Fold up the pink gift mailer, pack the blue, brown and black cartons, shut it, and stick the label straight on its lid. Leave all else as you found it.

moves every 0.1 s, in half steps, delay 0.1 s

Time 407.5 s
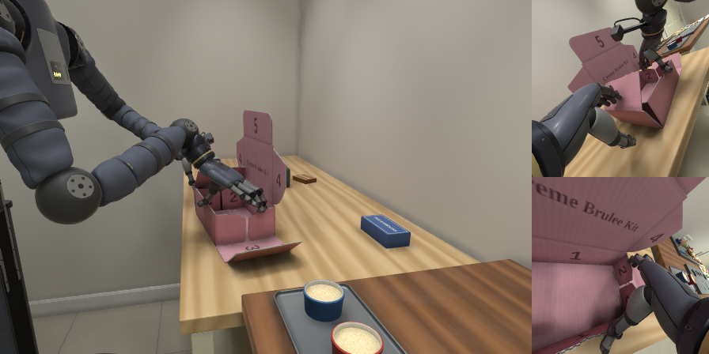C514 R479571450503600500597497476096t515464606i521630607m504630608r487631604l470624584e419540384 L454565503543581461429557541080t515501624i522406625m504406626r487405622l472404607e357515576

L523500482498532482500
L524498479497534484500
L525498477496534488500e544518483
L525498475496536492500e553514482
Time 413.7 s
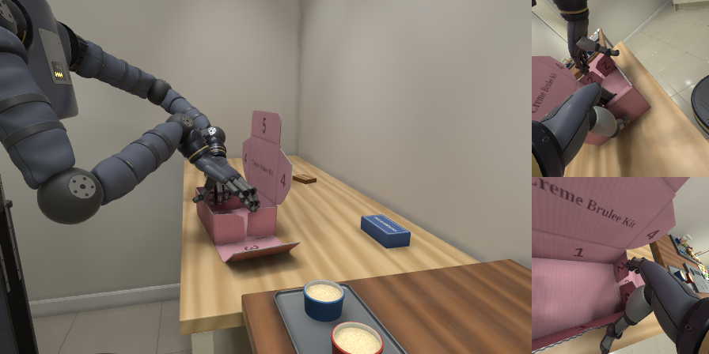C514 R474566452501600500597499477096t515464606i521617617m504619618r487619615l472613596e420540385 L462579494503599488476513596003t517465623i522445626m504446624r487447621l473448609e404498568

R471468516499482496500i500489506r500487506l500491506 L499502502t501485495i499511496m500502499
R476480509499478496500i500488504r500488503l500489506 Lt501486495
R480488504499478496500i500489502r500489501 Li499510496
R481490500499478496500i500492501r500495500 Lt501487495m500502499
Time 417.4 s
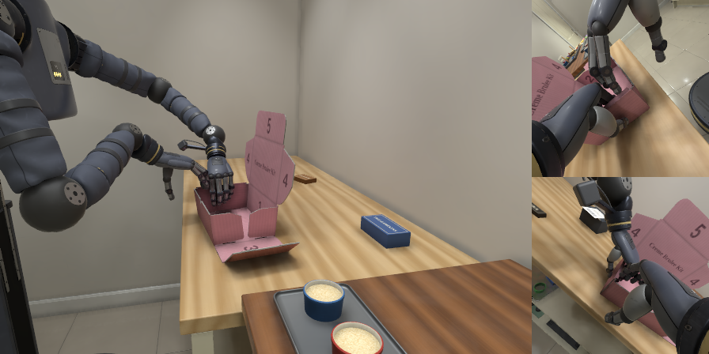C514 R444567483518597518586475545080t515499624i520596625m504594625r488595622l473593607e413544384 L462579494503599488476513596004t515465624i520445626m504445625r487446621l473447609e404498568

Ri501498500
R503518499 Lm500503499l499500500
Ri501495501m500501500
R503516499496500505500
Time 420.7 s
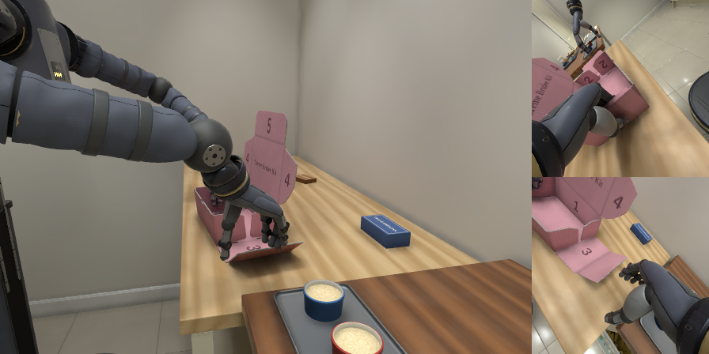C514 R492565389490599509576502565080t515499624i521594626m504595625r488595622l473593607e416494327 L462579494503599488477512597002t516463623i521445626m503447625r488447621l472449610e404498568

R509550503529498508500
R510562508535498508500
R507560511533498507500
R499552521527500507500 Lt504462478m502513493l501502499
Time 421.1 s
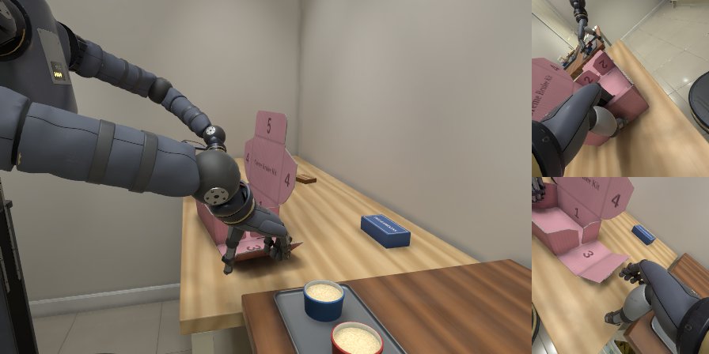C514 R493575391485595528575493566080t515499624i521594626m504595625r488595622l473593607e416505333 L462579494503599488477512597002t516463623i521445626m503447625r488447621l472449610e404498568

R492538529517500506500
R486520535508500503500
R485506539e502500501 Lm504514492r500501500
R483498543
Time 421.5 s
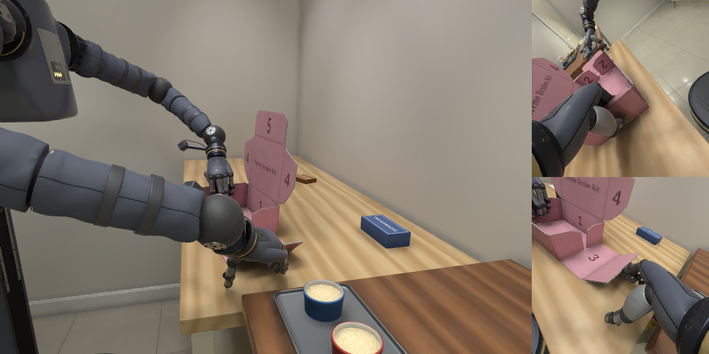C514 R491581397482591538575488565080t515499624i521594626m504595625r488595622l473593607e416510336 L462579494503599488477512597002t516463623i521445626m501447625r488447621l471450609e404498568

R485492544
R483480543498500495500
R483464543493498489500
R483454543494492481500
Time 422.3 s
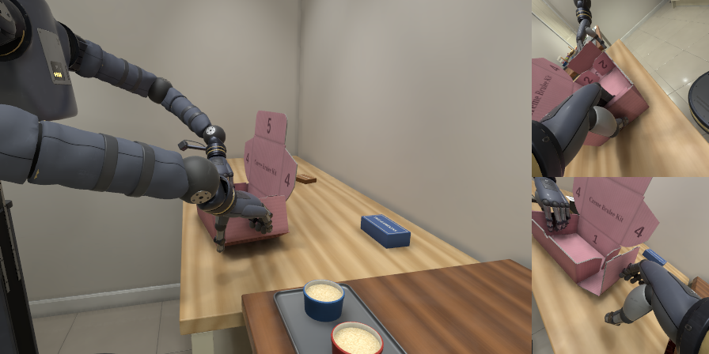C514 R485569415497594535565475572080t515499624i520593625m504595625r488595622l473593607e415505332 L462579494502599488477512597002t516463623i521445626m501447625r488448621l471450609e404498568

R495490532514474477500i502502500
R499494529516474478500i502502500
R499498529517474481500 Lm502512493
R500500530519472481500
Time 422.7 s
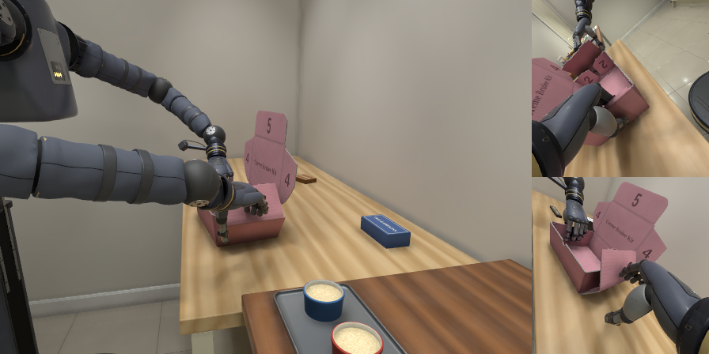C514 R485566422505589545544457579080t515499624i521595625m504595625r488595622l473593607e412515337 L462579494503599488477512597002t516463623i521445626m504447625r488447621l472449610e404498568

R501500528518472483500 Lm500510495r500502500l500502499
R502498526516470484500e516534539 Lm497507497
R504498527515468488500i500500501e526526543
R504500525514468490500e533522547 Lm499510495r500503499l502501500
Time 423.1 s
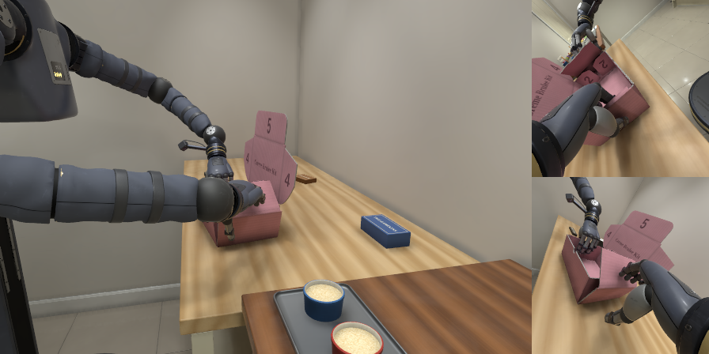C514 R485566428504582558521443579080t515499624i522595625m504595625r488595622l473593607e415523345 L462579494503599488477512596002t516463623i521445626m506446625r487448622l472450610e404498568

R504500527516468491500e536520550 Lm500511494
R503500528513466492500
R502498532510466495500
R499498535508464496500
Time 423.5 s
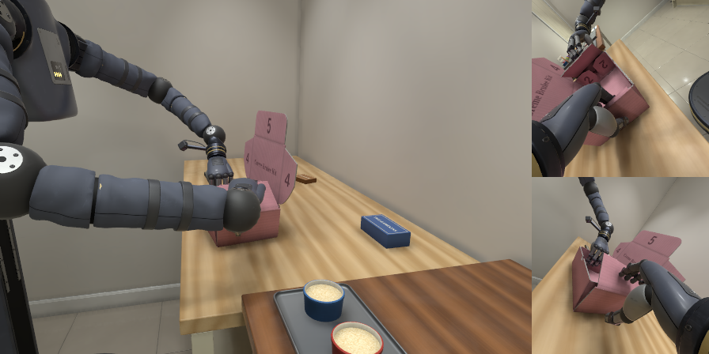C514 R485565434494575566498434575080t515499624i522595626m504595625r488595622l473593607e424526357 L462579494503599488477512596002t516463623i521445626m506446625r487448622l473449610e404498568

R498498537505464498500
R497496541499464496500i499499499
R495496539495466496500
R496498524496478499500
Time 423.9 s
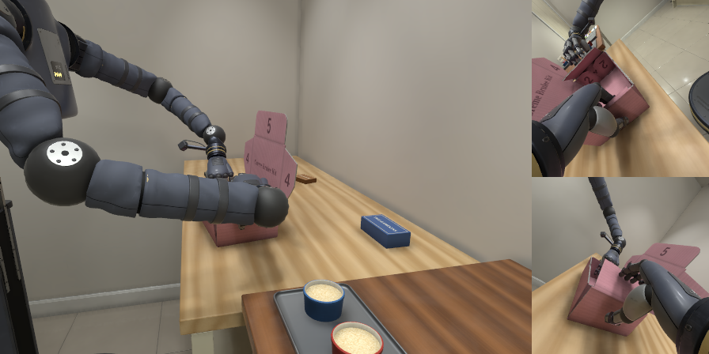C514 R484564442479573565477432570080t515499624i521594625m504595625r488595622l473593607e435525370 L462579494503599488477512596002t516463623i521445626m506446625r487448622l473449610e404498568

R499500508m500499500
R500500500498500499500
hold
hold
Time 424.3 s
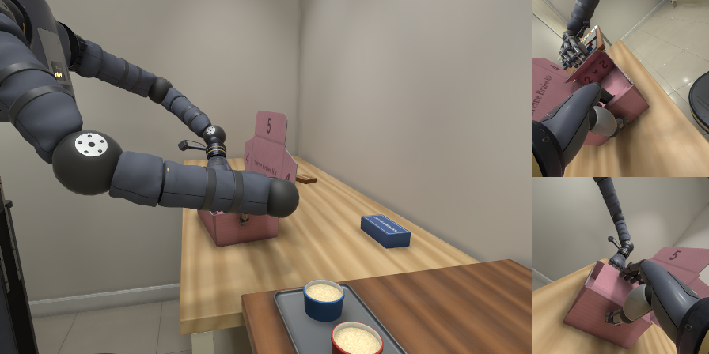C514 R483564444475574562472433569080t515499624i521594625m504594625r488595622l473593607e436524371 L462579494503599488477512596002t516463623i521445626m506446625r487448622l473449610e404498568

R499504502498500499500t500504500i500494500m500495500r500496500l500492502 Lt503462478r501504499l501502499
R498508506496500499500t500505500i500493500r500495500l500490502
R499512504492500497500t500505500i500493500m500495500r500495500l500491501
R499512502489500496500t500499500i500493500m500495500r500495500l500495500
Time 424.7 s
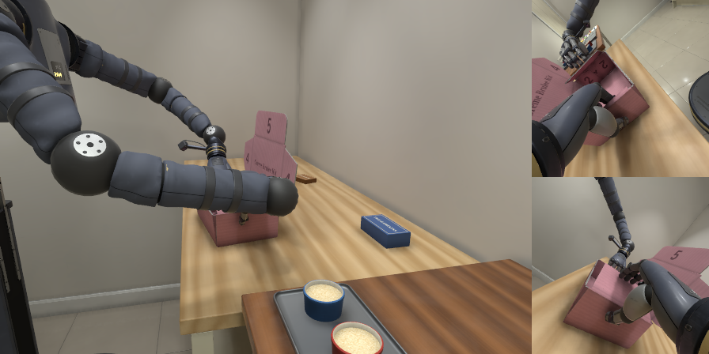C514 R483565444476576561472435570072t515503624i521588625m504591625r488591622l473585609e436524371 L462579494503599488477512596002t516463623i521445626m506446625r487449622l473450610e404498568

R500514500487500495500i500494500m500495500r500495500l500495500
R502516501487500495500i500494500m500495500r500495500l500495500 Lr501505498l501501499
R502518501485500493500i500494500m500495500r500495500l500495500
R501518503482500492500i500498500m500499500r500495500l500495500
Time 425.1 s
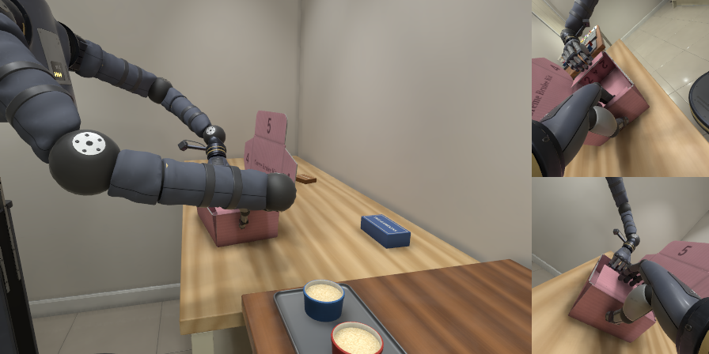C514 R483568444478582553470443576068t515501624i521583625m504586625r488585622l473578609e436523370 L462579494503599488477512597002t516463623i521445626m506446625r487449622l473449610e404498568

R499518502481500494500t500508500i500496500m500499500r500495500l500504500
R500518500481500494500r500497500l500505500e506488489 Ll501500500
R500520500480500491500t500508500i500496500m500499500r500497500l500504500
R501520498478500490500t500506500i500494500m500496500r500496500l500498500
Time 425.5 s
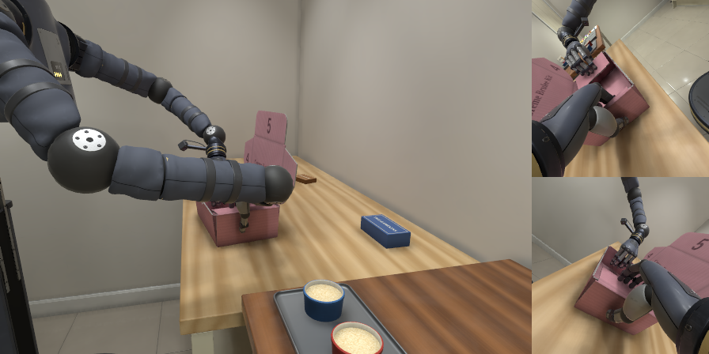C514 R483572444483590541467455583060t515508624i521581625m504585625r488580622l473581609e437521368 L462579494503599488477512596002t516463623i521445626m506446625r487449622l473449609e404498568

R500520500478500490500t500506500i500493500m500496500r500495500l500496500
R502520501478498490500t500505500i500493500m500495500r500499500l500496500
R500518500478496490500t500505500i500493500m500495500r500499500l500496500
R500516500478494490500t500505500i500494500m500495500r500499500l500496500
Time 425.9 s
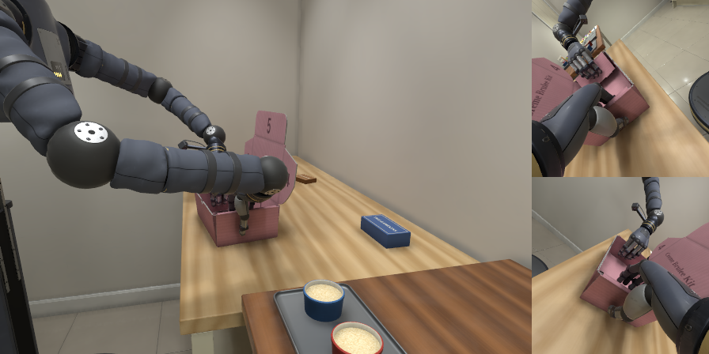C514 R483576443489596526463472589048t515514624i521576625m504580625r488576622l473577609e438520368 L462579494503599488477512596002t516463623i521445626m506446625r487449622l473449610e404498568

R501514498478492490500t500505500i500494500m500496500r500499500l500495500
R501512498480492491500t500505499i500493499m500496499r500499500l500495500
R499510496482492492500t500505499i500493499m500496499r500499500l500495500
R501508496485492493500t500505499i500493499m500496499l500496500 Lt504462477i498530484r501506497
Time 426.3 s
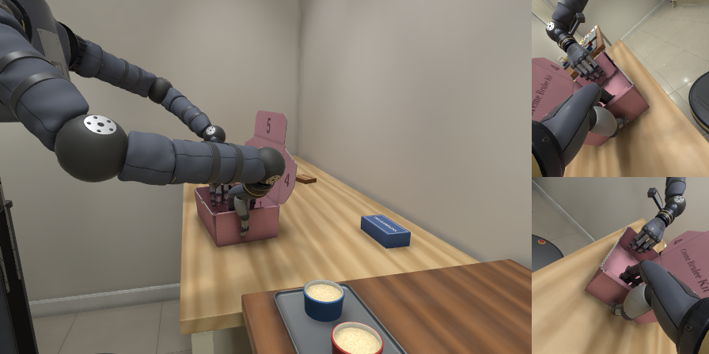C514 R483579442495599511457488590037t515520624i521570625m504574625r488575622l472571609e440518369 L462579494503599488477512596002t516463623i521445626m506446625r487449622l473449610e404498568

R502506494492490497500t500505499i500494499m500496500r500499500l500497500
R503502492501492503500t500505499i500494499m500496500r500499500l500498500
R503500491513492506500t500506499i500494499m500496500r500498500l500497500
R504498489520492511500t500506499i500493499m500497500
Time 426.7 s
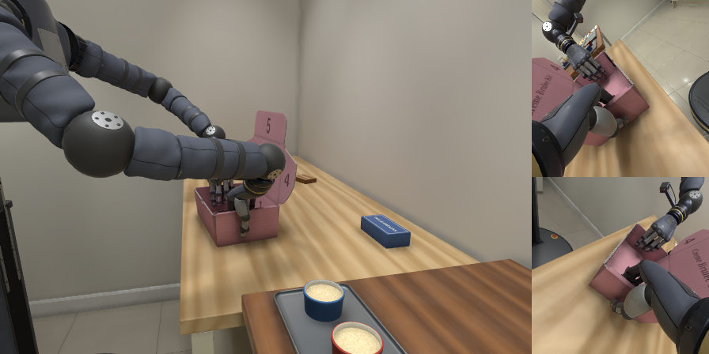C514 R484580441496600507452491587027t515526623i520566624m504569624r488574622l472567609e441517371 L462579494503599488477512597002t516463623i520445626m506446625r487449622l473449610e404498568

R506498489520494511500t501506499i500492499m500497500r500498500l500497500
R508500490518498510500t501506499i500490499m500497500r500498500l500497500
R505500491512500508500t501507499i500489498m500496500
Rt500507499i500486497m500496500r500498500l500497500
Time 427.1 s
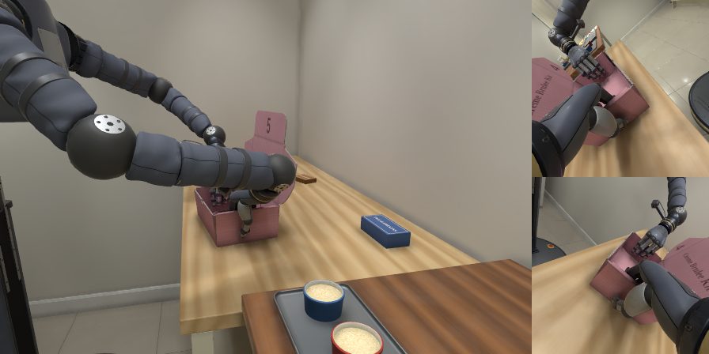C514 R484580440488597520450476583019t516532622i520566626m504566624r488571622l472563609e441519373 L462579493503599488477513597002t516463623i520445626m506446625r487449622l473449610e404498568

R501498496502500501500t500509498i500484496m500495499r500498500l500497500
Rt500510497i500483495m500494498r500498499l500497500
R503500497t501513496i499482495r500497499l500497500
Rt501514496m500495499
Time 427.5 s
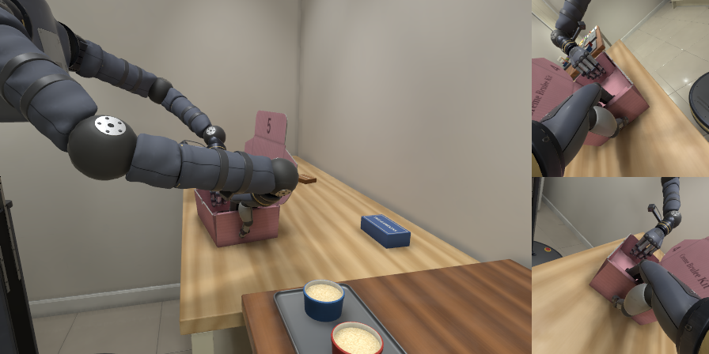C514 R484579440487597522450474583015t516533622i521564626m504563624r488569621l472560609e441519373 L462579493503599488477513597002t516463623i520445626m506446625r487449622l473449610e404498568

Rt501515495i499483494
Rt501516495i500482494m501495499r500499500
Rt502518493i500480493m501494498r500499500l500498500
Rt502519493m500494498
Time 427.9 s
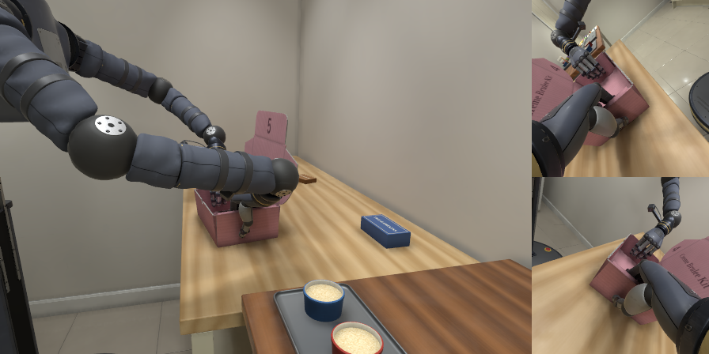C514 R484579440487597522450474583012t516534623i521562626m504561625r488567621l472558609e441519373 L462579493503599488477513597002t516463623i520445626m506446625r487449622l473449610e404498568

R501500498t502520492i499480493m500494498r500499500l500498500 Lt504462479m498512494r502507497l500499500
Rt502521492r500499500
Rt502522491i498481493m500495499l501498500
Rt503522490i498482493r500498500l501498500 Li498529485m502510495r501506497l500502499
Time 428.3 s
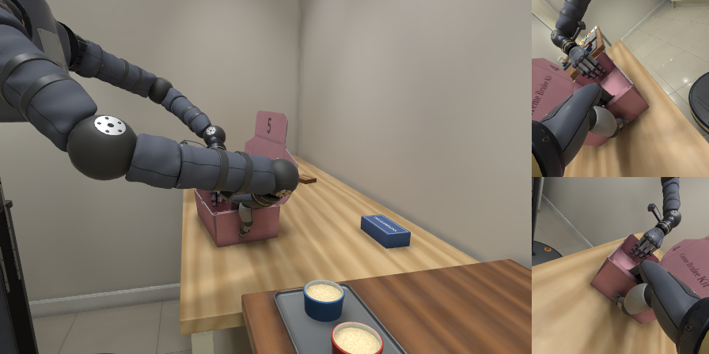C514 R485579439487597522450475583004t516537622i522557625m504557623r488566621l472556609e441519373 L462579493503599488477513597002t516463623i520445626m502447625r488449622l473448610e404498568

Rt503524490i499481493m500496499l500498500
Rt504525488i500480492m501495498r500498500l500498500
Rt504527487i498479491m501494498r500498500l500498499
Rt502528486i493477490r500498500l501498499
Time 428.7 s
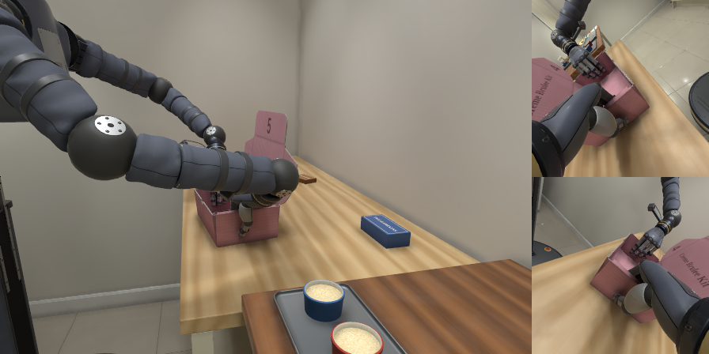C514 R485579440487597522450475583004t519537623i528556626m504555624r488564621l472554609e441519373 L462579493503599488477513597002t516464623i521445626m504447625r488449622l473449609e404498568

Rt500530485i491477490r500498500
hold
Rt502531484i496476489r500498500l502499500
R496500505502504501500 L501506511500502500500
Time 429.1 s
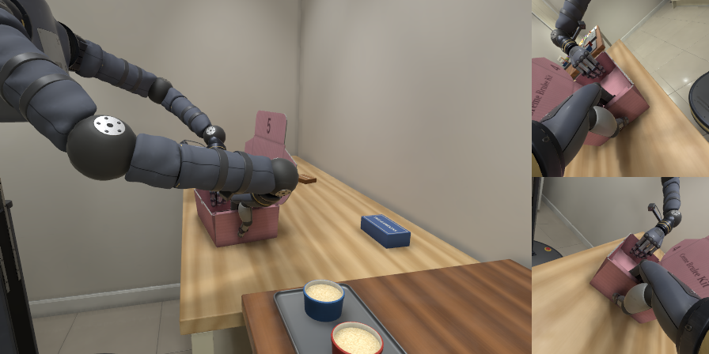C514 R484579439487597521450475583003t516538622i520556626m505555624r488562621l472553609e441519373 L462579493503599488477513597002t516464623i521445626m505447625r488449622l473449609e404498568

R490500511502510501500t504533483i500476489m500494498r500497499 L506506521500508500500
R482500515502512501500t504534482i499475488m500493497r500497499 L507506530502512501500i497530484m500511494l501501500
R480500516502514501500 L510506533502514501500
R481500519502514501500t504535480i499474487e483504475 L510506533500514500500
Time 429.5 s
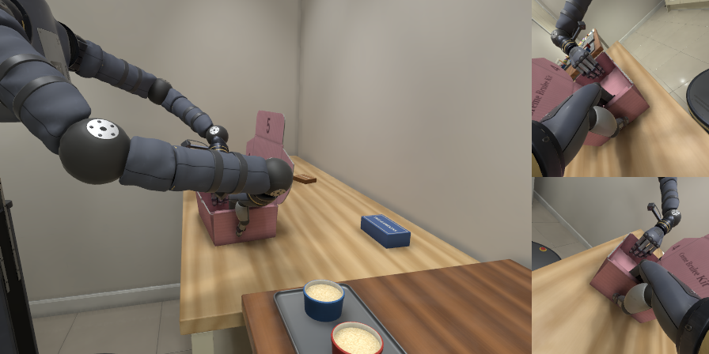C514 R482579441488597522456475586003t516538623i520556626m504555625r488558620l473554609e438520369 L463579497502599488484512598002t517463623i521445626m504447625r488449622l473449609e404499567

R481500519502514501500 L510506533501514498500
R485500514502510501500 L509506524503510499500
L506506515502504501500
hold
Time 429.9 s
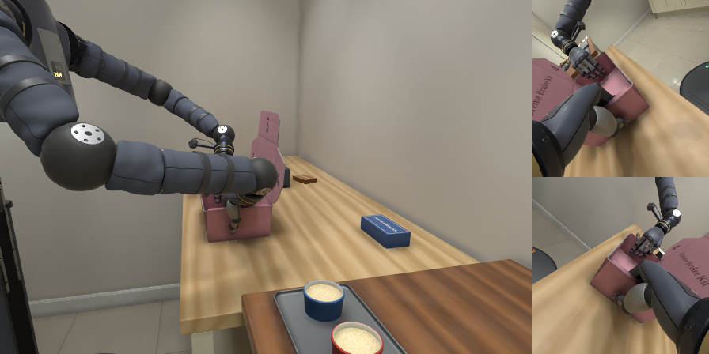C514 R478579444490597523464475590003t517538622i521556626m504555625r488558620l473554609e436521366 L464579502501599488492512599002t517463623i521445626m503447625r488449622l473449609e404500566

hold
R501500503487500494500t503532483i498475488m500494497r500499500l501498499 L501506504t502472487i498522490m501508496r500504498
R499500504476500490500t502525488i498479490m500496498r500500501 Lt500491497i499507498m501502499r500501499l500501500
R499500504482500492500t501520491i498481492m500497499r500501501l501499499 Lt500501500i500499500m500499500r500499500l500499500
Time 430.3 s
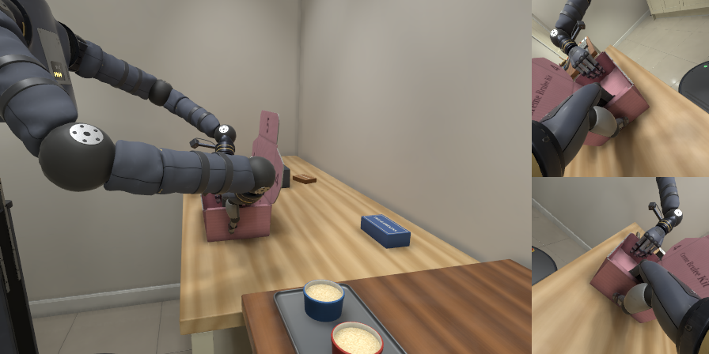C514 R479579445493598517463482591003t517538622i521556626m504555625r488557620l473553609e437519365 L464579502501599488493513599003t516464623i521445627m503447625r488449622l473449609e404500566

R499500502492500497500t500517493i499483493m500498499r500501501l501500500 Lt500502500i500498500m500498500r500498500l500497500
Rt500515494i500485494m500499500l500501500 Lt500503500i500497500m500497500r500497500l500497500
Rt502514495i502486495l500501500 Lt500504500i500496500m500495500r500495500l500494500
Rt500513496m500499500l499501500 Lt499512501i500487499m500485500r500484500l499484500e506484502
